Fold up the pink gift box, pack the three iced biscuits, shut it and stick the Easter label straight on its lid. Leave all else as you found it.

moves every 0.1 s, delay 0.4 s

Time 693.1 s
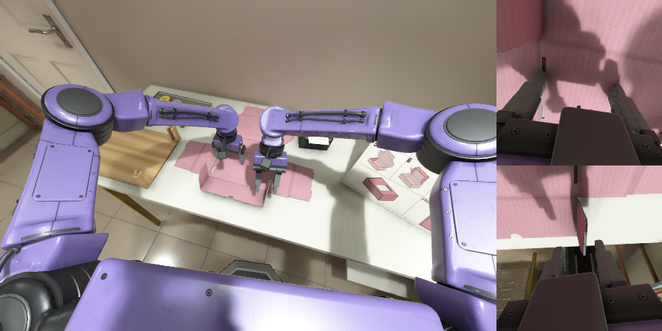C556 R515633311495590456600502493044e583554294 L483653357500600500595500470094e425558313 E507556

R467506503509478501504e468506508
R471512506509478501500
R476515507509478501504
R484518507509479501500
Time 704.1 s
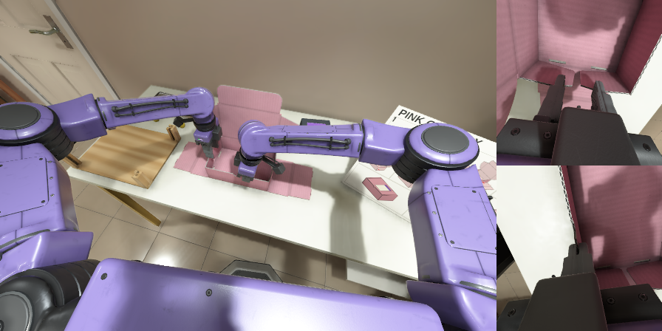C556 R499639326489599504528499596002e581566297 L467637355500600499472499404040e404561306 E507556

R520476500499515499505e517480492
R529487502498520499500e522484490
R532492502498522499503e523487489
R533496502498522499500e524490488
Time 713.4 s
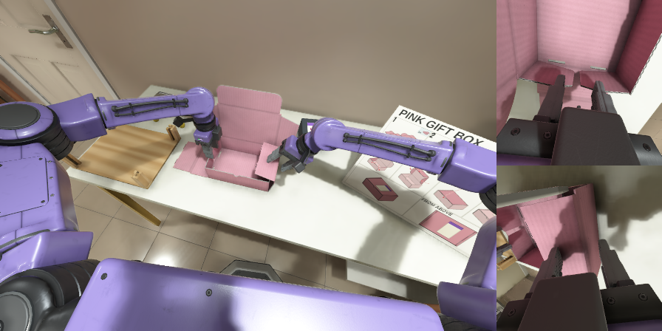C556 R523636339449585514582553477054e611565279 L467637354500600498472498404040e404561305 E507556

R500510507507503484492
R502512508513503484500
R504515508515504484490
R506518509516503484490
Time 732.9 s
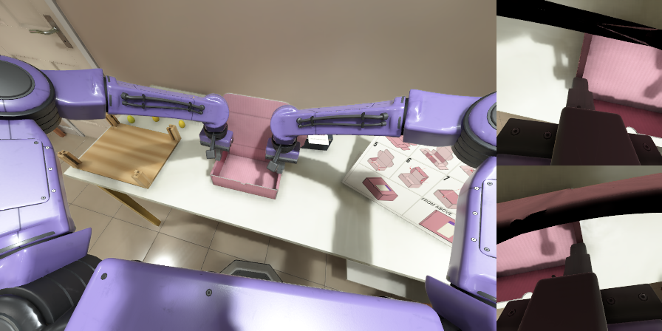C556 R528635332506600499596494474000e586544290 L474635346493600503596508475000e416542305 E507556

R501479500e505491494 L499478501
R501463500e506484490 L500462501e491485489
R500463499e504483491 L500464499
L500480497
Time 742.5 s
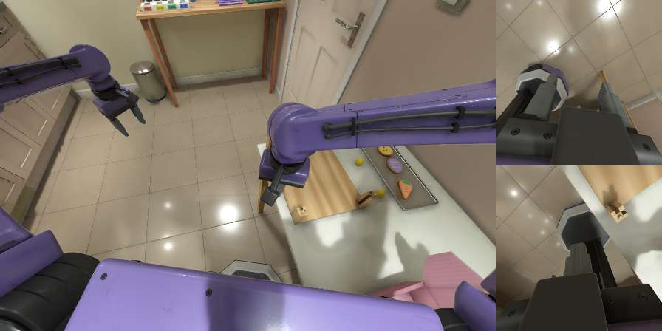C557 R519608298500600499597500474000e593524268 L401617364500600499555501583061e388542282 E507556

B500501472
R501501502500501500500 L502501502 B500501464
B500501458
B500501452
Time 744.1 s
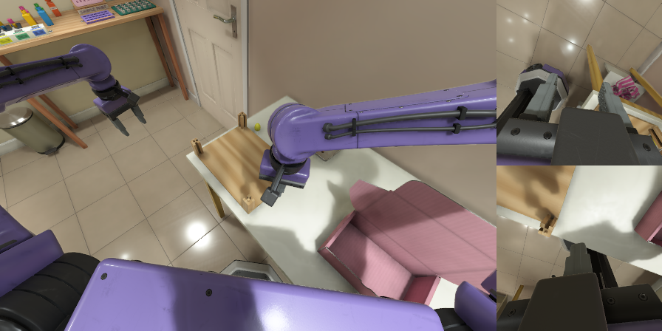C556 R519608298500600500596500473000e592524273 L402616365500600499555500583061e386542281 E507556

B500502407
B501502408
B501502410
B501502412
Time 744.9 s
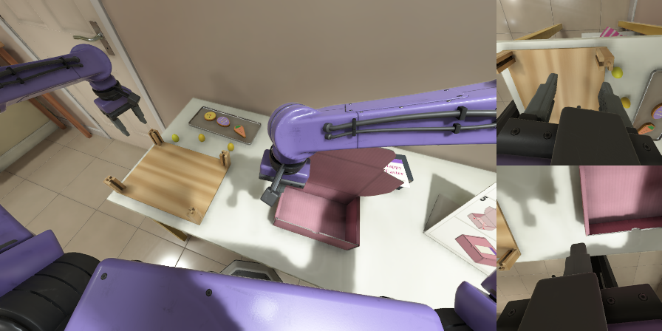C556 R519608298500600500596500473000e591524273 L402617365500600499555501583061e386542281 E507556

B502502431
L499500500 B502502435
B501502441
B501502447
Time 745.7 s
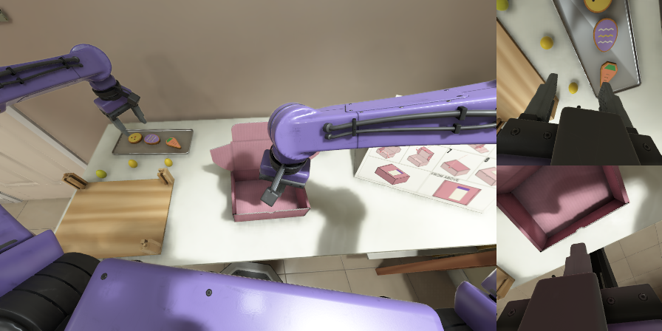C557 R519608298500600500596500473000e592524272 L402617365500600499555501583061e387542282 E507556

B500502483
R499500500 L498500499 B501502492
hold
R499500500
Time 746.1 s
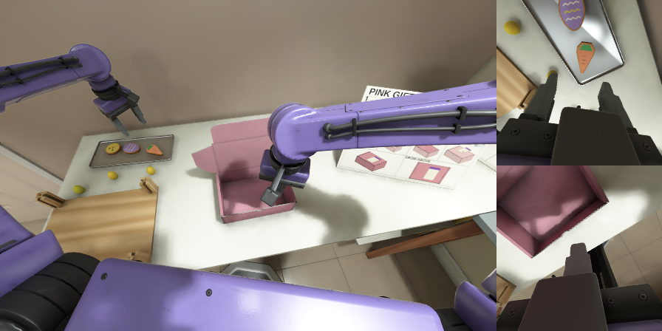C556 R519608298500600500596500473000e593524271 L402616365500600499555501583061e388542283 E507556

L500500500
hold
hold
R512501504500497500500 L499506500 B500500500
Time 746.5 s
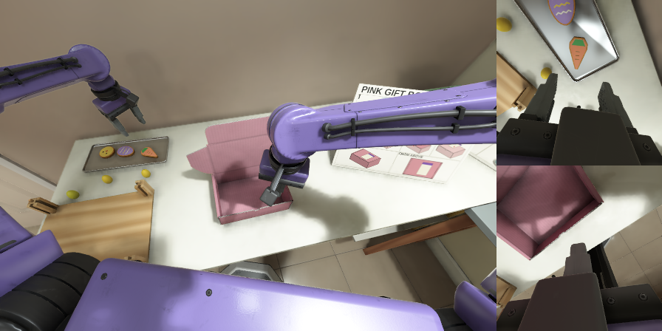C556 R519608298500600500596500473000e593524271 L401616365500600500555500583061e388542284 E507556

R523502509500495500500 L498513500500499500500
R533504512500493500500 L498520500
R536504513500492500500e530516491 L499522500500498500497
R536504512500492500500e529518491 L499523499500498500500
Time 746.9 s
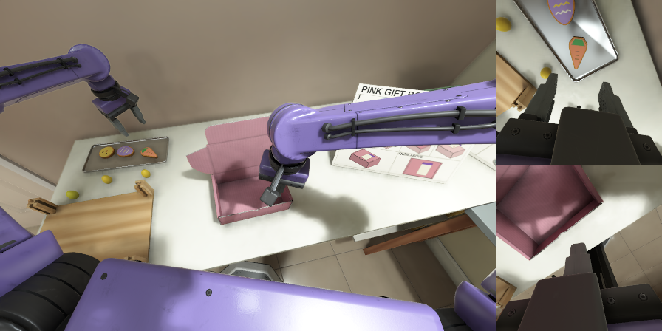C556 R519608298500600500596500473000e593524271 L401616364500600500555500583061e388542284 E507556

R535503512500492500500 L497523499
R535503513500492500500 L497523499501498500500
R535503513500492500500 L497524500
R536504513500491499500 L498524499500498500500
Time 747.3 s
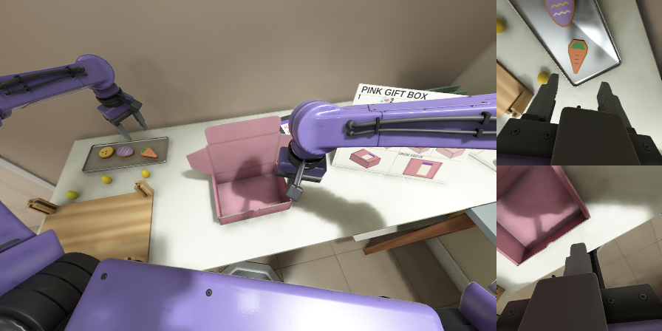C556 R530609302500600500598500482000e601528268 L400623364500600499554501584058e388544285 E507556

R535504512500492499500e521517488 L498524499500498500497e500511505
R535504513500492499500 L498524499500498500500
R535503513500492500500 L498524500501498500500
R535503513500492500500 L497524500500498500500
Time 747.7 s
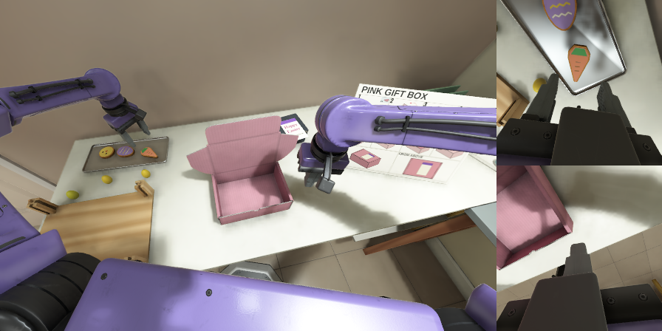C556 R543610306499600500600501491000e611534263 L400632364500600500552500585058e388547286 E507556

R535503512500492500500 L498523500
R535504513500492500500 L498520500500499500500
R535504513500492499500e513516489 L499517500
R535503513501492499500 L500514500
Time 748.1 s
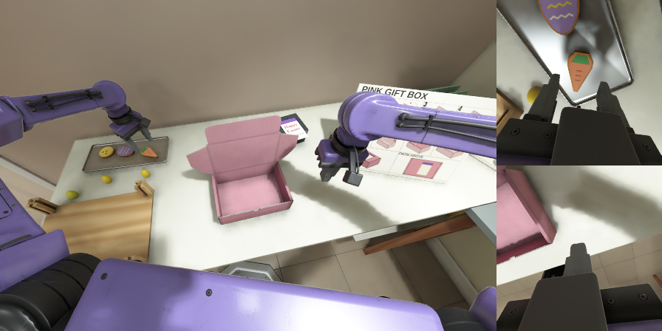C556 R555611311500600500600500502000e618540259 L399640364500600500550500587055e388550288 E507556

R535503512500492499500 L500513500
R535503513500492500500 L500513499
R533503512500492500500 L500513499
R522503508 L500509500
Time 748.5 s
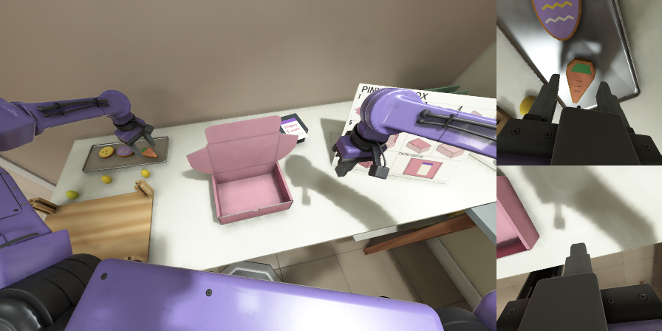C556 R567612315500600500599500512000e623545254 L398647364500600500549500587055e389553290 E507556

hold
R502500500
L500500500500500500497
L500500500500500500496
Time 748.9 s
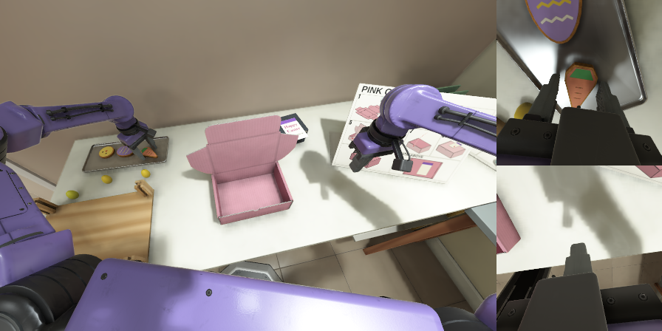C556 R580613319500600500598500521000e626549251 L398652364500600500549500587055e389554292 E507556

R500500500 L500500500500500500497
hold
L500499500500500500497
hold
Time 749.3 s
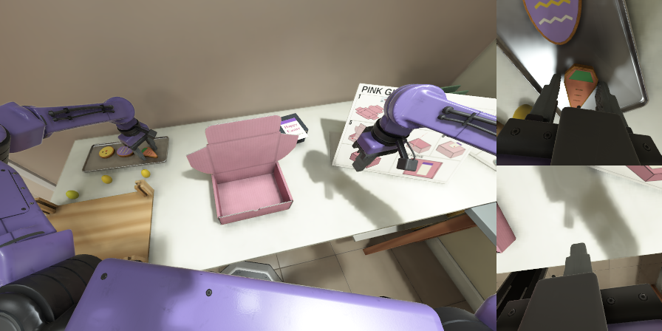C556 R581613320500600500598500522000e627550250 L398652364500600500549500587051e390555292 E507556

L500500500500500500497
hold
L500500500500500500497
hold
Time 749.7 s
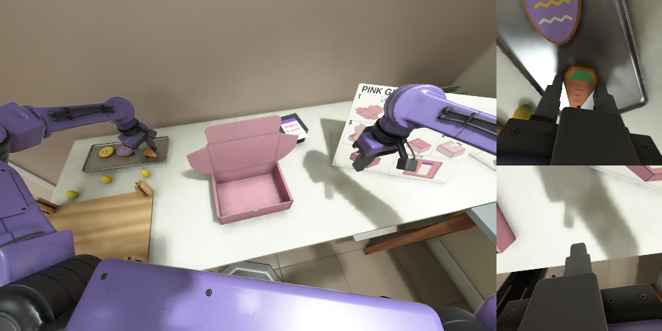C556 R581614320500600500598500522000e627550250 L398652364500600500549500587046e390555292 E507556

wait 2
L500489500500501500500e495498494
L501477499500503500500
L504460493501506500500
L510452485500508500500
L516448476500509500500
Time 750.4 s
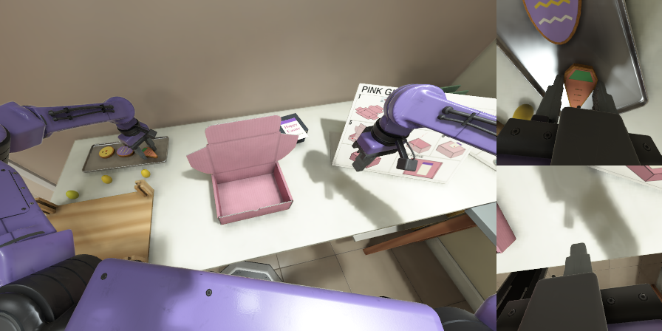C556 R581614320500600500598500522000e627550250 L398652364500600500549500587043e390555292 E507556

L522449469499510500500e483483466
L526452463499510500500
L528454460499510500500
L528456459499510500500
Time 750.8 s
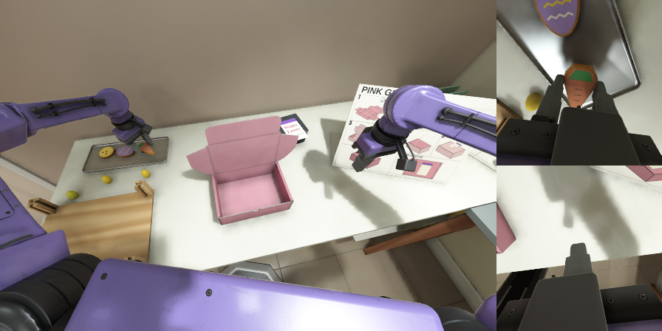C557 R581614320500600500598500522000e627550250 L399642362500600501554500584043e386551287 E507556

L529456458499510500500e487496468
L531459458499510500500e486507472
L534463458499509500500e485518479
L538472458499509500500e488523488
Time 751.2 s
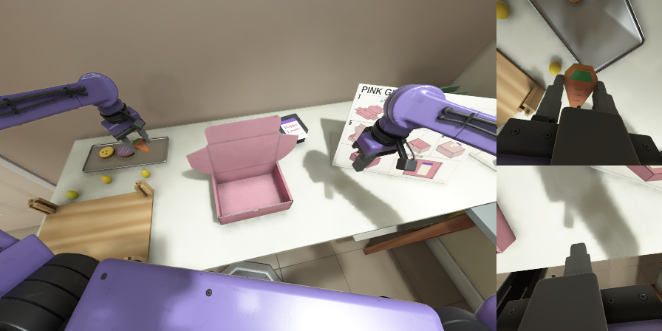C556 R581614320500600500598500522000e627550250 L408624351500600501564499577043e380545274 E507556

L542479459499510500500e491521495
L547489459499510500500e496514502
L550495459499510500500e502505509
L553499458498509500500e505498514
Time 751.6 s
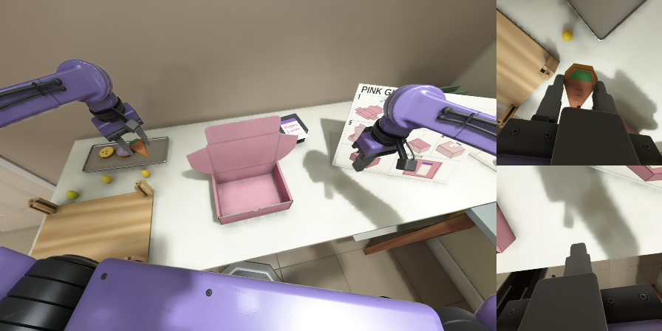C556 R581614320500600500598500522000e626550250 L418609336500600501572499569043e375547264 E507556

L554501459498510500500e508491518
L555503463499510499500e515481522
L556506469499510499500e523470526
L557511480499510499500e532465533
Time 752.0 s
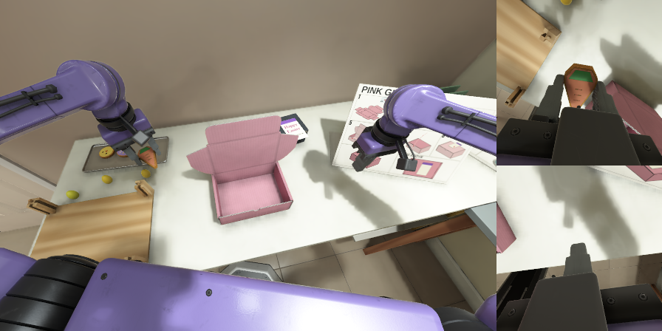C556 R581614320500600500598500522000e627550250 L434604322500600501580500560043e373552264 E507556

L557517491499510499500e542463539
L558523504499510499500
L558527512500510499500
L559529516500510499500
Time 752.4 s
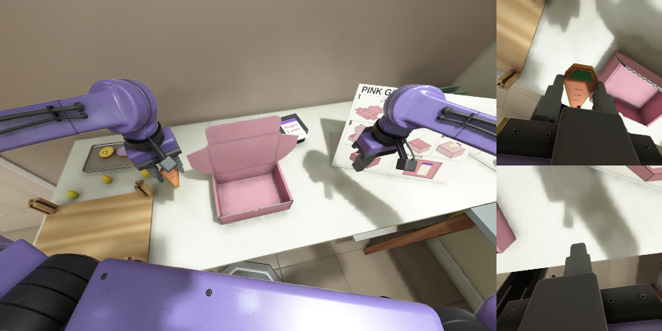C556 R581614320500600500598500522000e627550250 L452604309499600501587500550043e378546271 E507556

L559530517500510498500e559500545
L559530516500510498500e558509542
L557530516500509498500e556515537
L546527513500508499500e546515528
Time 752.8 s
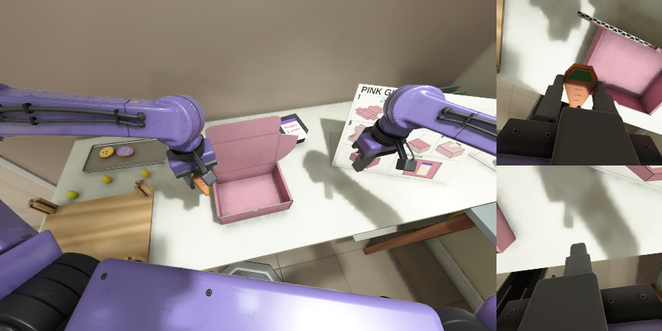C556 R581614320500600500598500522000e627550250 L472611308499600500592501539043e395534286 E507556

L533523509500506499500
L518514504
hold
hold
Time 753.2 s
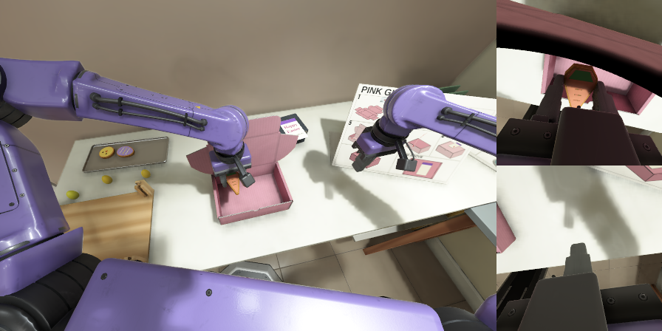C556 R581614320500600500598500522000e626550250 L492622314499600500596501528043e416535300 E507556

hold
hold
L500509500
L500519500
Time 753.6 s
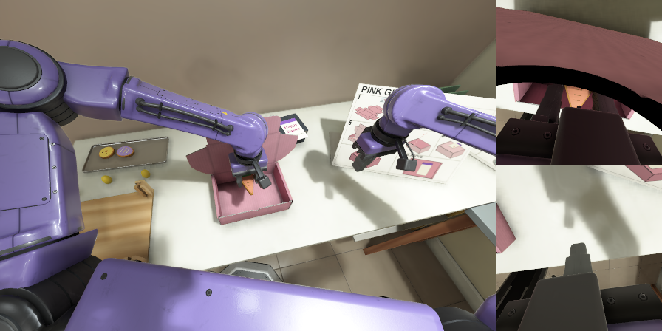C556 R581614320500600500598500522000e626550250 L501628316499600500597501523043e425538305 E507556

L500536500e507518510
L500546500e510524513
L500550500e511527513
L500545500e511523511
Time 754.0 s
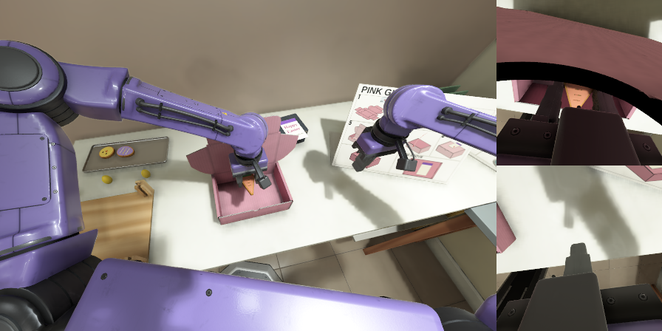C556 R581614320500600500598500522000e626550250 L501628316500600500597500523043e425539305 E507556

L500534500e508519508
L500523499500501499511
L500512499
hold
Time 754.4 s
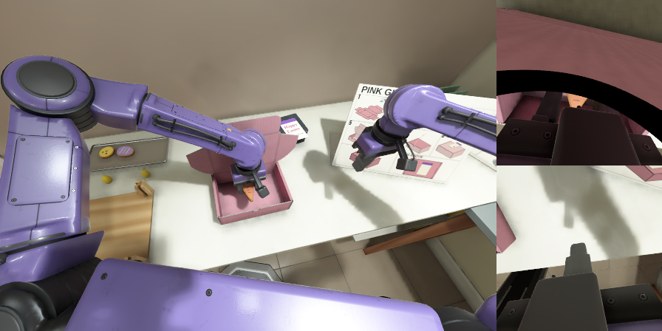C556 R581614320500600500598500522000e627550250 L501642316500600500597500523043e428546309 E507556

hold
R500500500
hold
L500498501
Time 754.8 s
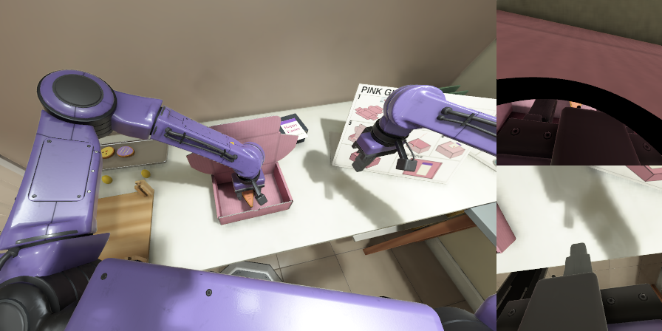C556 R581614320500600500598500522000e626550250 L501653316500600500597500522054e431551311 E507556

L500488501
L500474501
L500457500e490476490
L499447499e487473487
L498451498500498501500e487476487
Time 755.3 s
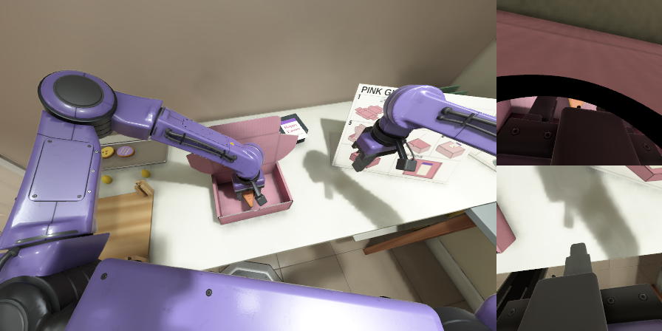C556 R581614320500600500598500522000e627550250 L501652316500600500597500522054e431551311 E507556

L493461498500497501500
L480468495500495501500
L465468491500494500500
L452468487500493500500e448485471
